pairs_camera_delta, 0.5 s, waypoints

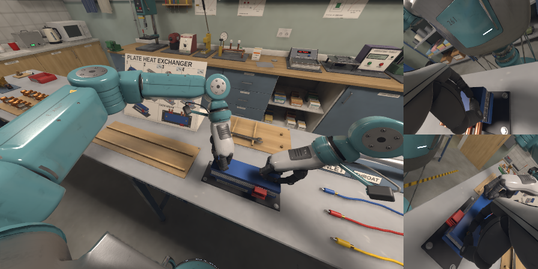R 206 132 386, 0 72 69, -96 -20 20, 2, tips 17 34 106, 19 57 109, 7 44 64. L 54 89 430, 0 72 69, -31 -66 69, 2, tips 20 -34 107, 18 -58 109, 6 -45 63. Base. Head 22 44. Camera 437, 0 -72 -69

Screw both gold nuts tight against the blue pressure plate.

R: position x=+1 y=+0 z=+1 rotation rx=+0.5 ry=+9.8 rz=+9.2 grip=-2 thumb thumb_x=+4 thumb_y=+22 thumb_z=-14 index index_x=+4 index_y=-21 index_z=-16 middle middle_x=+0 middle_y=+1 middle_z=-1 | L: position x=-1 y=+1 z=+1 rotation rx=+0.0 ry=+0.2 rz=+0.2 grip=-2 thumb thumb_x=+0 thumb_y=-21 thumb_z=-14 index index_x=+5 index_y=+21 index_z=-16 middle middle_x=+0 middle_y=+0 middle_z=+0 | base forward=+0 left=+0 turn_left=+0.0
